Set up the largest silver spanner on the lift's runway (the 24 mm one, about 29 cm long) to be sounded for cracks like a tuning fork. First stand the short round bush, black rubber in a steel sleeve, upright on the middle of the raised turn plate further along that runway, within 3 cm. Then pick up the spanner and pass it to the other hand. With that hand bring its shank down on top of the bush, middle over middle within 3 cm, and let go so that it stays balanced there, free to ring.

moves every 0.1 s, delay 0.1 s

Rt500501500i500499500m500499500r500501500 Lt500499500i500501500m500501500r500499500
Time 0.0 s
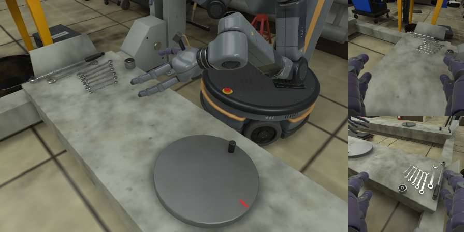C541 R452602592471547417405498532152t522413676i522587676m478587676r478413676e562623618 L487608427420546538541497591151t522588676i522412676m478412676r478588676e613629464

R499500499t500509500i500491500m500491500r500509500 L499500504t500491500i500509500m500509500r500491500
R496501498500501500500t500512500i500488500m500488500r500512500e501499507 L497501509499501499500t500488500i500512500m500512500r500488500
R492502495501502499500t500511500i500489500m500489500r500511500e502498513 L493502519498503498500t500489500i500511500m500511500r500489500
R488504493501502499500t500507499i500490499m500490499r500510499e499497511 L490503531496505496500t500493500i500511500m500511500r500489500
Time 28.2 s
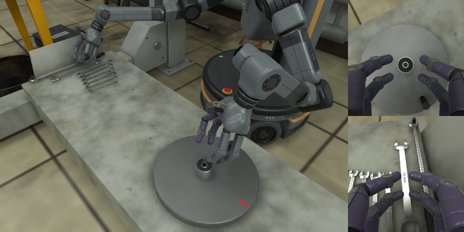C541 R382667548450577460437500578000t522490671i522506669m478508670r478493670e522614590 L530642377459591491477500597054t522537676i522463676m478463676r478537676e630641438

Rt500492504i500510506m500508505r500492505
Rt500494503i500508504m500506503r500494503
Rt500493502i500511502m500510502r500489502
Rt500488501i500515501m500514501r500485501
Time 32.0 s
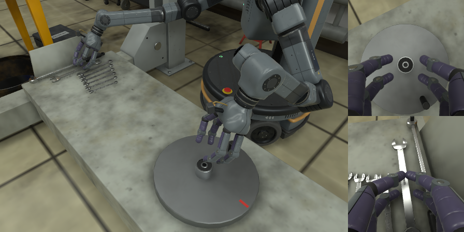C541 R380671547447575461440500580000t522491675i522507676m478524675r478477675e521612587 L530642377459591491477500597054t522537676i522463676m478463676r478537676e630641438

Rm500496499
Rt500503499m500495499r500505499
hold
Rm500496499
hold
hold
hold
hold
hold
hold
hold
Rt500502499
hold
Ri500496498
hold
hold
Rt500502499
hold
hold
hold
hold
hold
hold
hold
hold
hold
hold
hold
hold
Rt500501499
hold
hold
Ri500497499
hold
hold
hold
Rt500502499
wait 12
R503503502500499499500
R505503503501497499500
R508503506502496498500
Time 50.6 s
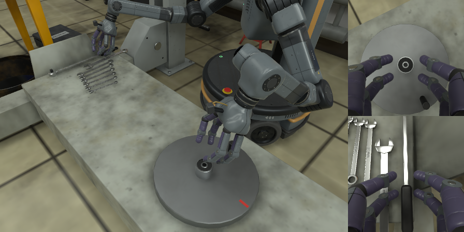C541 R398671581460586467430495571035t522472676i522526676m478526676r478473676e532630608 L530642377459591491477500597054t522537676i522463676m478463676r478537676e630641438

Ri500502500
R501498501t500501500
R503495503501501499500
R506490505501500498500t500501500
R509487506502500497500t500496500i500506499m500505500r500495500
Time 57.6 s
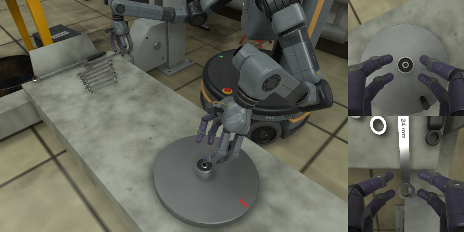C541 R427676593497600498428500569049t522466676i522534676m478534676r478466676e533631611 L530642377459591491477500597054t522537676i522463676m478463676r478537676e630640438

R500502500
Ri500501500
hold
Rt500503500i500498500m500498500r500503500
Rt500504499i500495499m500495499r500505499
R500502500t500509498i500488497m500488497r500512497
Rt500515496i500477494m500478494r500522494
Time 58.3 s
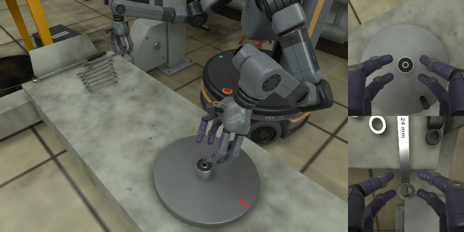C541 R427677593497600498428500570043t522469675i522531675m478531675r478469675e533631611 L530642377459591491477500597054t522537676i522463676m478463676r478537676e630640438

Rt500521493i500469489m500470489r500530489
Rt500519493i500472489m500473490r500527489
Rm500475490
R500498499
R500496499
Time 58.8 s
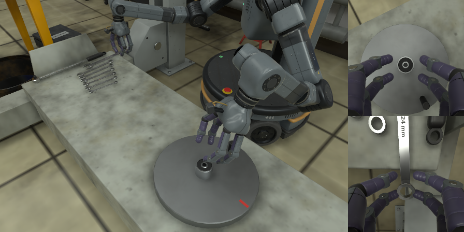C541 R427677593498600498428500569031t523474674i522524674m478523673r478476674e533631611 L530642377459591491477500597054t522537676i522463676m478463676r478537676e630640438

R500492500
R500488501
R500486500
R499485500
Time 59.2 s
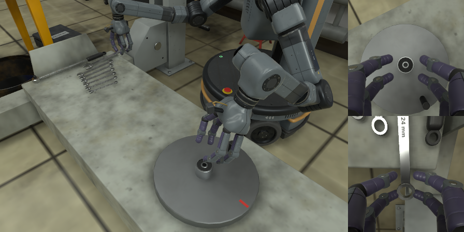C541 R427674593498600498428500569031t523474675i522524674m478523673r478476674e533630611 L530642377459591491477500597054t522537676i522463676m478463676r478537676e630640438

R499487500
R500491500
R500495500499499501500
hold
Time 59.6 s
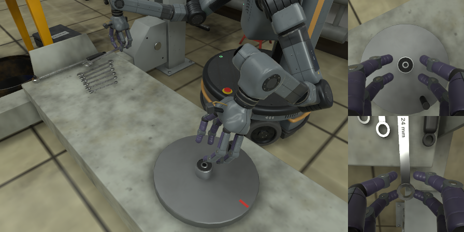C541 R427669593498600498428500569031t523474675i522524674m478523673r478476674e531629611 L530642377459591491477500597054t522537676i522463676m478463676r478537676e630640438

R500499500499500501500
hold
Lt500501500i500499500m500499500r500501500
R500496499 L498500502499501500500
R501493497 L495500504498503499500
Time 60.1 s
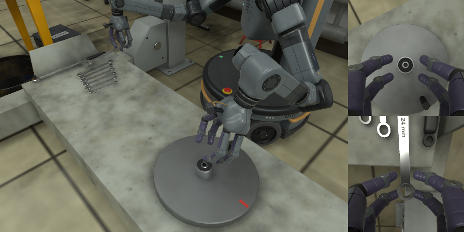C541 R427669593498600498428500569031t523474675i522524674m478523673r478476674e532629611 L530642377459591490477500597055t522537676i522463676m478463676r478537676e630640438

R502490492499499501500 L492500508497507499500
R504488486499498502500 L488499512497510499500
R506486476499496502500 L485499515496512498500
R508487467500493503500 L483500517494513498500
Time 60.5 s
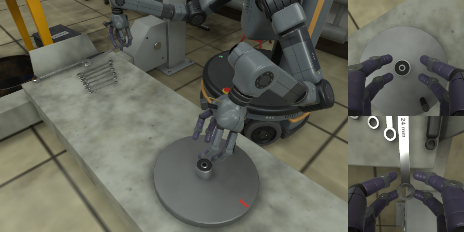C541 R428665588497600498426499567031t523474675i522524674m478523673r478476674e532630609 L525642381460591491489505599056t522538676i522463676m478462676r478538676e629639436

R511490459500489504500 L482500517494514498500
R513493454500487504500 L482500518495514498500
R513493452499487505500e505507491 L482500518495514499500
R513493452499487505500 L482500518495514499500
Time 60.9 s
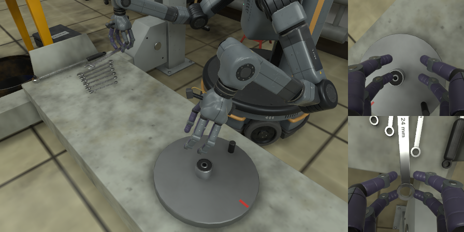C541 R432661572492600498417495556031t523474675i522524674m478523673r478476674e534632605 L518642388461592491508513599056t522538676i522463676m478462676r478538676e629637433

R514494451500486505500 L482499518494514498500e497490486
R514494450500486505500 L482499518494515498500e496489485
R513493452499487505500 L482500518495515498500e494490487
R513493451499487504500 L482500517495514499500e493490487
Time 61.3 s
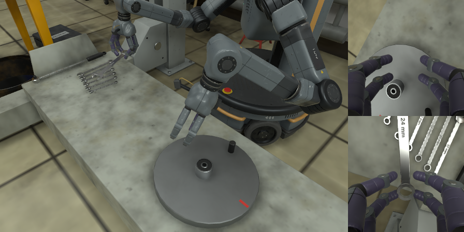C541 R439658548485599497407487535031t523474675i522524674m478523673r478476673e536634598 L509642397462592492533522592056t522538676i522462676m478462676r478538676e626631425

R513494451499486504500 L482500517495514499500
R513494451499486505500 L482499518495514498500
R513493452499486505500 L482498518495514498500
R513493451499486505500 L482499518495514499500
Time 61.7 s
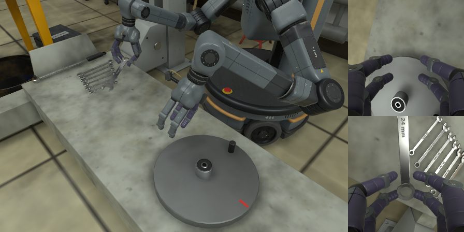C541 R444656528480598494403481517031t523474675i522524674m478523673r478476673e536634593 L502642404463593492550527582056t522538676i522463676m478462676r478538676e623628420

R513494451499487505500 L482500518494514499500
R513494451499487505500t499519493m500476491r500525491 L482500518494514498500
R514493452499486504500 L482500517495515498500
R514493452499486504500 L482499517495515499500
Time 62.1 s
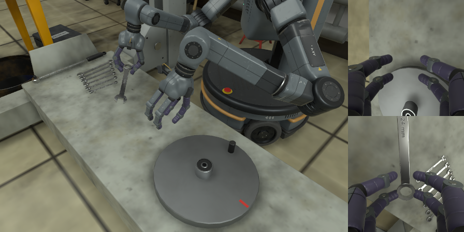C541 R450654506475596490403474497031t522474675i522524674m478523673r478476674e535632584 L494642412465593491568532566056t522538676i522463676m478462676r478538676e617622413

R513493451499487505500e492486487 L482499518495514499500
R512494452499487505500e488482491 L482499517495513498500
R512494458499488504500e490483491 L484500515495512499500
R510495465498489503500e489484493 L487500514496511499500
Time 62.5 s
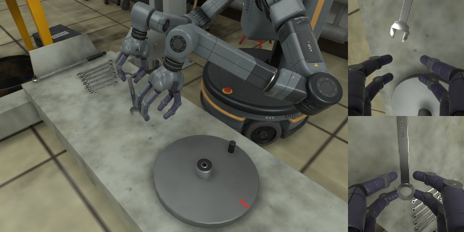C541 R456651482470594486409467474031t522474675i522524674m478523673r478476674e531624576 L484642420466594491583534545056t522538676i522462676m478462676r478538676e608612406

R507496475498492502500e493489495 L491499510498508499500
R504498486498496501500e497495496 L494499506499505500500
R503498493498498500500
L499499501
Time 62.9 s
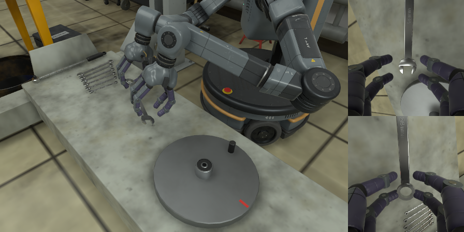C541 R459650472469593483413465466031t522474675i522524674m478523673r478476674e529620574 L481642424466594491587534535056t522538676i522462676m478462676r478538676e604609404

hold
hold
L500503501
L499506501
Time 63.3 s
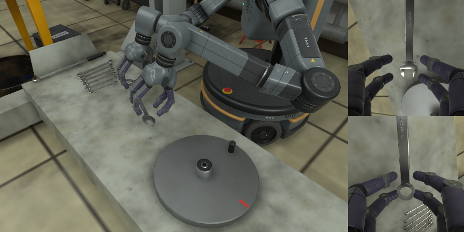C541 R459650472469593482413464465031t522474675i522524674m478523673r478476674e529620574 L481642424466594491587535535056t522538676i522462676m478462676r478538676e604609404

R500499500499500499500 L498511502
L498515503501499501500
L497516502
L497514501e501497499
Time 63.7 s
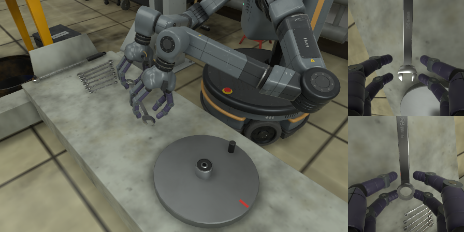C541 R459650472470594482413465465031t522474675i522524674m478523673r478476674e529620574 L480647425466594492587535536056t522538676i522462676m478462676r478538676e605609404

L497509500
Rt500520492 L499505500
hold
L500501500500499500500
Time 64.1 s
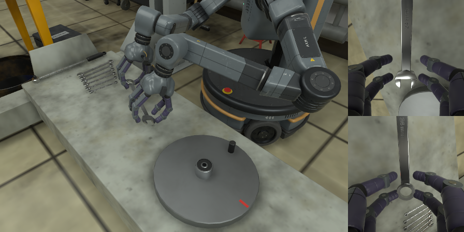C541 R459650472470594482413465465031t522474675i522524674m478523673r478476674e529620574 L479652425465593492586535536056t522538676i522462676m478462676r478538676e605608403

hold
Lt500494500i500504500m500505500r500495500
hold
Lt500494500i500504500m500505500r500495500
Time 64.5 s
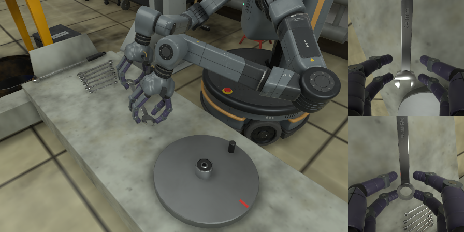C541 R459650472470594482413465465031t522474675i522524674m478523673r478476674e529620574 L479652425466594492586535537054t522536676i522463676m478463676r478537676e605608403

Lt500494500i500504500m500505500r500495500
Lt500494500i500504500m500505500r500495500
Lt500494500i500504500m500499500r500501500
Lt500494500i500504501m500499500r500501500
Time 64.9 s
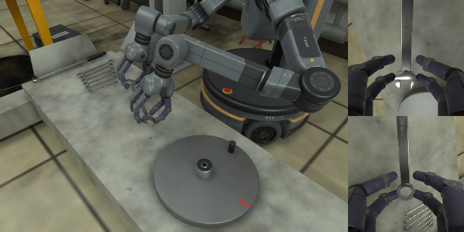C541 R459650472470594482413465465031t522474675i522524674m478523673r478476674e529620574 L479652425465593492586535537040t522528676i522468676m478468676r478532676e605608403

Lt500494500i500504501
Lt500494500i500505500
Lt500495500i500506500
Lt500495500i500506500
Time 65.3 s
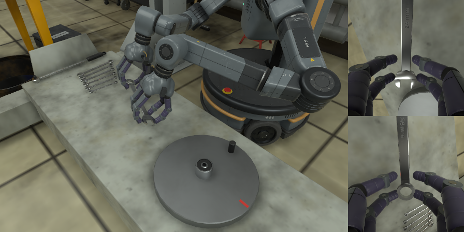C541 R459650472470594482413465465031t522474675i522524674m478523673r478476674e529620574 L479652425466593492586535537026t522519676i522474676m478466676r478533676e605608403

Lt500499500i500505500
Ri500472488m500477492 Li500506500
Li500506500
Lt500498499i500502499m500502499r500498499
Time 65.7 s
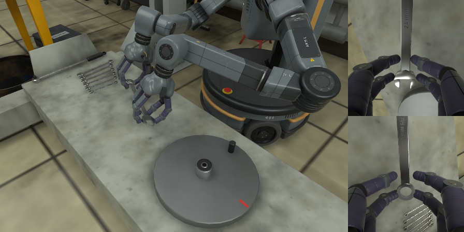C541 R459650472470594482413465465031t522474675i522524674m478523673r478476674e529620574 L479652425466594492586535537019t522518677i522479676m478466676r478533676e605608403

Lt500489496i500512495m500514497r500486497
Lt500480492i500524489m500526492r500474492
Lt500476489i500532484m500534488r500467488
Lt500477489
Lm500533487
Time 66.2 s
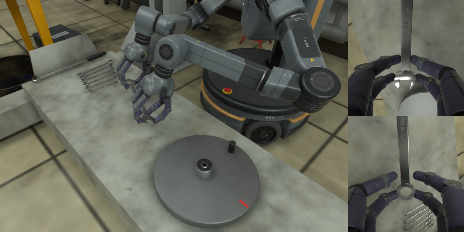C541 R459650472470593482413465465031t522474675i522524674m478523674r478476674e529620574 L479652425466594492586535537015t522516676i522482675m478469675r478530675e605608403

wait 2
Lt500488495i500517493m500517495r500484495
Lt500499500i500501500m500500501r500499500
Lt500501500i500499500m500499500r500501500
Lt500503500i500498500m500498500r500502500
Lt500503500i500497500m500497500r500503500
Lt500512500i500489500m500493500r500507500
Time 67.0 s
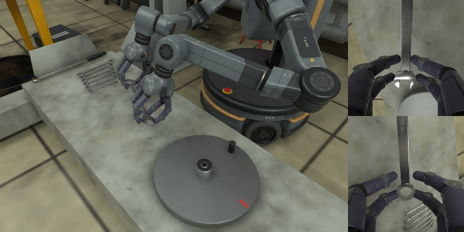C541 R459650472470594482413465465031t522474675i522524674m478523674r478476674e529620574 L479652425466593492586535537019t522518676i522479676m478466676r478532676e605608403

Lt500515500i500487500m500491500r500510500
Lm500495500r500507500
Lm500501500r500501500
Lm500504500r500496500
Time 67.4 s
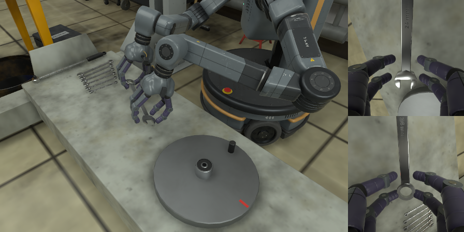C541 R459650472470594482413465465031t522474675i522524674m478523674r478476674e529620574 L479652425466593492586535537047t522534676i522467676m478458676r478541676e605608403

L500499501m500506500r500494500
L500497501498500500500m500506500r500495500
L501497500498499499500m500504500
hold
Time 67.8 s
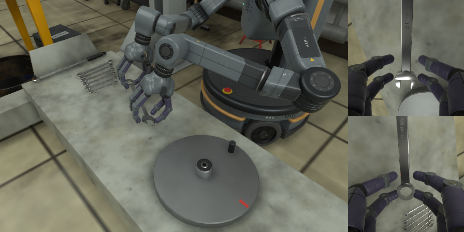C541 R459650472470594482413465465031t522474675i522524674m478523674r478476674e529620574 L479651425466593490586535536049t522534676i522466676m478465676r478535676e604607403

hold
Lt500495500i500504500m500504500r500496500
Li500505500m500505500r500495500
Lt500495500i500505500m500505500r500495500
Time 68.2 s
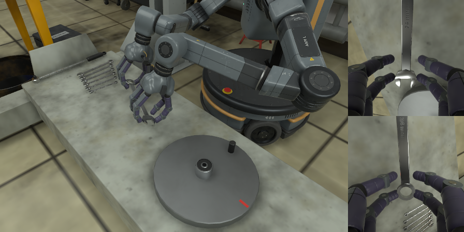C541 R459650472470594482413465465031t522474675i522524674m478523674r478476674e529620574 L479651425466594490586535537044t522532676i522468676m478467676r478533676e604607403

Lt500495500i500505500m500500499r500501500
Rm499477492r499524492 Lt500495500i500505500r500501500
Lt500495500i500505500
Lt500495500i500505500
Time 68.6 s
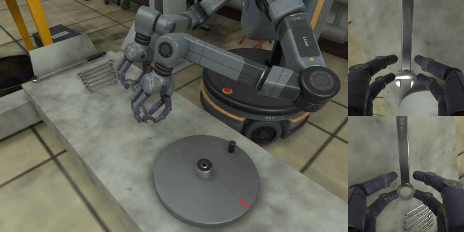C541 R459650472470594482413465465031t522474675i522524674m478523674r478476674e529620574 L479651425466594490586535537032t522525676i522474676m478467676r478534676e604607403

Lt500495500i500505500m500499501
Lt500495500i500505500
Lt500495500i500505500
Lt500495500i500505500
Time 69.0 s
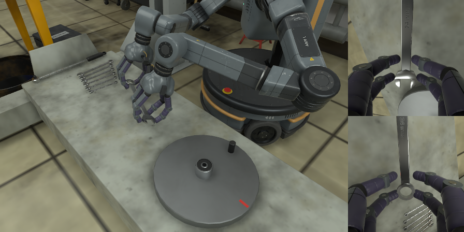C541 R459650472470594482413465465031t522474675i522524674m478523674r478476674e529620574 L479651425466594490586535537020t522519676i522480676m478466676r478534676e604607403

Lt500499499i500502499m500503499r500498499
Lt500491496i500513495m500515496r500485496
Lt500482491i500525488m500527491r500473491
Lt500477489i500532484m500533488r500467488
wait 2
R500499500500500500500t500511496i500485494m500488496r500513496
Rt500501500i500499500m500499500r500501500
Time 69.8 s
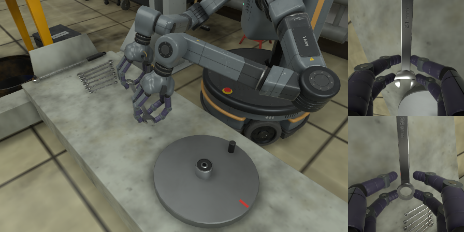C541 R459650472470594482413465465031t522474675i522524674m478523674r478476674e529620574 L479651425466594490586535537015t522516675i522482675m478469675r478530675e604607403

Rt500499500i500501500m500501500r500499500
Rt500497500i500502500m500502500r500498500
Rt500497500i500503500m500503500r500497500
R500500500t500497500i500503500m500503500r500497500
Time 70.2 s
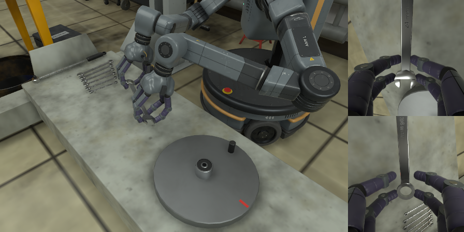C541 R459650472470594482413465465037t522471675i522526674m478526674r478473675e529620574 L479652425467594490586535537015t522516675i522482675m478469675r478530675e604607403

hold
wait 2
Rt500501500
R501498501t500498500i500504500m500505500r500496500
R501495502t500497500i500505501m500506501r500495501
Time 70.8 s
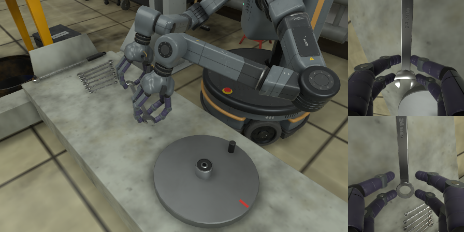C541 R459650472470594482413465465041t522468675i522529674m478528674r478470675e529620574 L479652425467594489586535537015t522516675i522482675m478469675r478530675e604607403

R501491505i500505501m500506501
R502487509t500498501i500504501r500497501
R501483515t500492501i500509501m500508501r500492501 L502498498
R498480524r500492500 L505498493501501500500
